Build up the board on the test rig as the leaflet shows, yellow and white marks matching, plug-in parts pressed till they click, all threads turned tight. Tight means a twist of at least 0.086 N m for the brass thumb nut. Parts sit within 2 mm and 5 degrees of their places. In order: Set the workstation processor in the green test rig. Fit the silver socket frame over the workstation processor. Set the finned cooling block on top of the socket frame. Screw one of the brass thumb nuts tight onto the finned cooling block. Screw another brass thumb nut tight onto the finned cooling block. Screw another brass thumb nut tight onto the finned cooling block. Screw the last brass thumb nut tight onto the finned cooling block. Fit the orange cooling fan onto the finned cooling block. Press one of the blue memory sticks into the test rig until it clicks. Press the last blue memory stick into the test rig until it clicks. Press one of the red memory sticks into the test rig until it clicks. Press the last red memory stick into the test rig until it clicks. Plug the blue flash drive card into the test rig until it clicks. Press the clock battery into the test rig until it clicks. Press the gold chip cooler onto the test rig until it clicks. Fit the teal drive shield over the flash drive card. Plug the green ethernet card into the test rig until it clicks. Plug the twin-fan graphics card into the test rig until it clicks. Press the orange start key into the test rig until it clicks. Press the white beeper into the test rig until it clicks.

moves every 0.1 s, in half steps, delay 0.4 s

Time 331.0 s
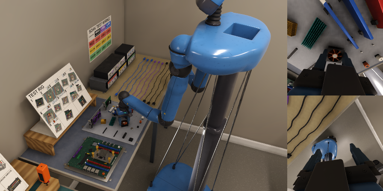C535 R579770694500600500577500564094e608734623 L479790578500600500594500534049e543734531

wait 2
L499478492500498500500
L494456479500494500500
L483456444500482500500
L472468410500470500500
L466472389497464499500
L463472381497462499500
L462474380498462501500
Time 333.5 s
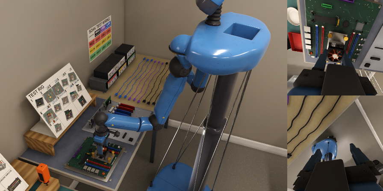C535 R579770694500600500577500564094e608734623 L454770498500600500532500595049e528731518

L501510502
L501520502
L501520502
L500514500
L500512500
L500512500
L500508500
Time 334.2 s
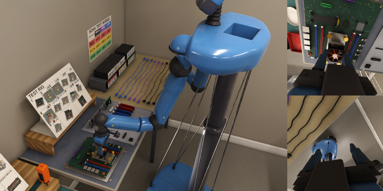C535 R579770694500600500577500564094e608734623 L454773498500600500532500595049e529731519

hold
hold
hold
L500510500
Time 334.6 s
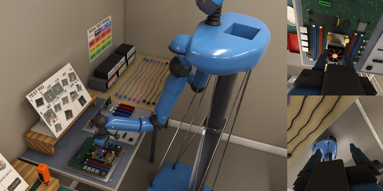C535 R579770694500600500577500564094e608734623 L454775498500600500533500595049e529731519

L500516500
L500524500
L500532500
L500538500
L500540500
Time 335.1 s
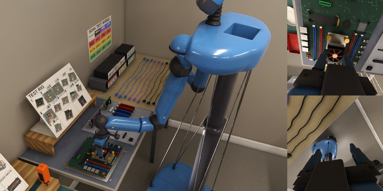C535 R580770694499600500577501564094e608734623 L454775498500600500533500595049e529731519

L500540500
L500538500
L500532500
L500522500
